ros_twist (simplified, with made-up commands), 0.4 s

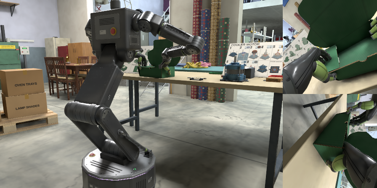R 458 -163 809, 65 -24 -72, 29 96 -6, 4, tips 16 38 122, 21 56 124, 4 57 123, -12 58 120, -27 59 109. L 449 72 863, 30 -1 -95, -95 8 -30, 53, tips 15 -13 124, 21 -80 125, 4 -82 123, -13 -77 121, -27 -78 110. Base. Camera -1125 -916 968, 83 53 -18, 54 -84 -1

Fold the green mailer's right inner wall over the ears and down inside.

right_twist: {linear: {x: -0.002, y: 0.000, z: -0.043}, angular: {x: 0.00, y: 0.00, z: 0.00}}
right_gripper: {position: 0.000}
right_thumb: {thumb_x: -0.004, thumb_y: -0.030, thumb_z: 0.020}
right_index: {index_x: 0.002, index_y: 0.014, index_z: 0.007}
right_middle: {middle_x: -0.001, middle_y: 0.008, middle_z: 0.004}
right_ring: {ring_x: 0.000, ring_y: 0.002, ring_z: 0.003}
right_little: {little_x: 0.000, little_y: 0.000, little_z: 0.000}
left_twist: {linear: {x: -0.002, y: 0.000, z: 0.001}, angular: {x: 0.00, y: 0.00, z: 0.00}}
left_gripper: {position: 0.050}
left_thumb: {thumb_x: 0.000, thumb_y: 0.000, thumb_z: 0.000}
left_index: {index_x: 0.000, index_y: 0.000, index_z: 0.000}
left_middle: {middle_x: 0.000, middle_y: 0.000, middle_z: 0.000}
left_ring: {ring_x: 0.000, ring_y: 0.000, ring_z: 0.000}
left_little: {little_x: 0.000, little_y: 0.000, little_z: 0.000}
cmd_vel: {linear: {x: 0.000, y: 0.000}, angular: {z: 0.000}}
